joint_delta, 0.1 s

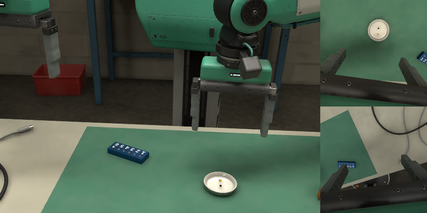R joints 103 32 -90 81 -81 98 -131, 670 -179 213, 0 0 -100, 0 -100 0, 110. L joints 104 38 -104 101 -81 83 -114, 589 171 108, 0 0 -100, 9 -100 0, 110. Torso joints 554. Camera 1144 197 417, -86 -24 -45, -27 96 0

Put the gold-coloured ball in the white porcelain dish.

done
